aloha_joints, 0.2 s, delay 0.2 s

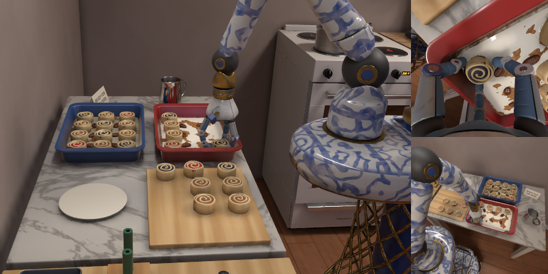R joints 19 33 -7 127 10 21 23, 383 -154 33, -1 0 -100, 54 -84 0, 54, tips 0 -35 147, 30 18 147, -30 17 147. Torso joints 551. Base. Camera 626 1088 631, -14 -90 -41, -99 14 5
[0.331, 0.573, -0.124, 2.216, 0.173, 0.366, 0.408, 0.38, 0.000, -0.035, 0.147, 0.030, 0.018, 0.147, -0.030, 0.017, 0.147, 0.551, 0.000, 0.000, 0.000]

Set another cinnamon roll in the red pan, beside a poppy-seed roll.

[0.239, 0.426, -0.178, 2.239, 0.144, 0.492, 0.494, 0.38, 0.000, -0.035, 0.147, 0.031, 0.018, 0.147, -0.030, 0.017, 0.146, 0.551, 0.000, 0.000, 0.000]
